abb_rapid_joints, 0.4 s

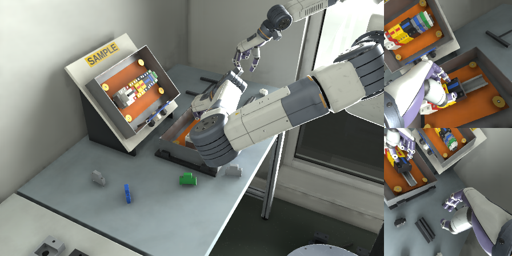R joints 93 42 -112 98 72 -36 27, 591 -126 177, -1 0 -100, 77 64 -1, 26, tips 15 26 124, 24 67 125, 7 67 125, -10 40 66, -22 39 59. L joints 50 42 -76 107 22 -69 91, 562 139 92, 7 -21 -98, -96 -28 -1, 17, tips 16 -22 124, 15 -64 126, 7 -45 63, -10 -43 56, -22 -42 51. Torso joints 778. Base. Camera -140 972 837, 55 -60 -59, -73 -68 0
T_ROB_R: MoveAbsJ [92.9,42.2,-111.9,98.3,72.4,-35.5,26.8], vmax, fine, tool0;
T_ROB_R: g_MoveTo 26.3;
T_ROB_R: Set_thumb [14.7,25.9,124.1];
T_ROB_R: Set_index [23.6,67.3,125.4];
T_ROB_R: Set_middle [6.5,67.3,125.4];
T_ROB_R: Set_ring [-9.7,40.1,65.8];
T_ROB_R: Set_little [-21.7,39.4,59.5];
T_ROB_L: MoveAbsJ [50.5,42.0,-75.5,106.6,21.9,-69.3,90.6], vmax, fine, tool0;
T_ROB_L: g_MoveTo 17.4;
T_ROB_L: Set_thumb [16.3,-22.3,124.5];
T_ROB_L: Set_index [15.2,-64.3,125.7];
T_ROB_L: Set_middle [6.9,-45.2,62.8];
T_ROB_L: Set_ring [-10.1,-43.1,56.0];
T_ROB_L: Set_little [-21.8,-41.6,51.2];
Set_torso [778.1];
Set_base [0.0,0.0,0.0];

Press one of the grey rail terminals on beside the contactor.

T_ROB_R: MoveAbsJ [92.7,42.2,-112.0,98.0,72.6,-35.3,26.6], vmax, fine, tool0;
T_ROB_R: g_MoveTo 26.2;
T_ROB_R: Set_thumb [14.5,26.1,124.4];
T_ROB_R: Set_middle [6.6,67.4,125.5];
T_ROB_R: Set_ring [-9.8,40.1,65.6];
T_ROB_R: Set_little [-21.3,39.4,58.9];
T_ROB_L: MoveAbsJ [51.0,57.1,-74.1,113.5,28.6,-63.8,83.7], vmax, fine, tool0;
T_ROB_L: g_MoveTo 37.3;
T_ROB_L: Set_thumb [15.4,-11.3,124.4];
T_ROB_L: Set_index [15.1,-82.4,125.6];
T_ROB_L: Set_middle [5.9,-43.2,70.3];
T_ROB_L: Set_ring [-10.1,-41.7,60.5];
T_ROB_L: Set_little [-21.8,-39.6,55.2];
Set_torso [779.2];
Set_base [-0.1,0.0,0.0];
